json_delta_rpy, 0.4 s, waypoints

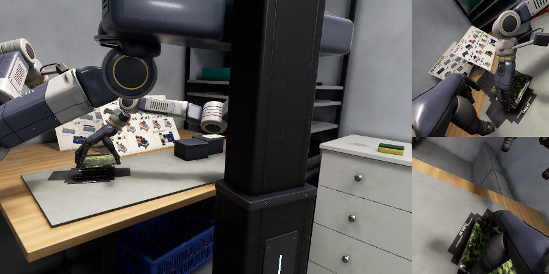R 484 223 62, -5 0 -100, 18 98 -1, 96, tips 15 -17 120, 21 110 123, 4 109 124, -12 109 121, -28 100 105. L 469 327 221, 14 -10 -99, -80 57 -17, 50, tips 15 -2 125, 15 -92 126, 6 -44 74, -10 -41 66, -22 -39 59. Base. Camera -510 356 363, 86 -48 -20, -48 -88 4

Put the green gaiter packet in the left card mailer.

{"right": {"position": {"x": 10.4, "y": 14.8, "z": 0.0}, "rotation": {"roll": 0.3, "pitch": -0.4, "yaw": -0.5}, "thumb": {"thumb_x": -1.8, "thumb_y": 6.7, "thumb_z": 1.5}, "index": {"index_x": -0.7, "index_y": -7.7, "index_z": 2.8}, "middle": {"middle_x": 0.1, "middle_y": -3.7, "middle_z": 0.7}, "ring": {"ring_x": 0.1, "ring_y": -3.6, "ring_z": 1.0}, "little": {"little_x": 0.1, "little_y": -0.3, "little_z": 0.6}}, "left": {"position": {"x": -0.2, "y": 0.0, "z": 0.1}, "rotation": {"roll": 0.0, "pitch": -0.1, "yaw": -0.2}, "thumb": {"thumb_x": -0.2, "thumb_y": -0.1, "thumb_z": 0.0}, "index": {"index_x": 0.0, "index_y": 0.7, "index_z": 0.4}, "middle": {"middle_x": 0.0, "middle_y": 0.0, "middle_z": 0.1}, "ring": {"ring_x": 0.0, "ring_y": 0.0, "ring_z": 0.2}, "little": {"little_x": 0.2, "little_y": 0.0, "little_z": 0.0}}, "base": {"forward": 0.0, "left": 0.5, "turn_left": 0.0}}
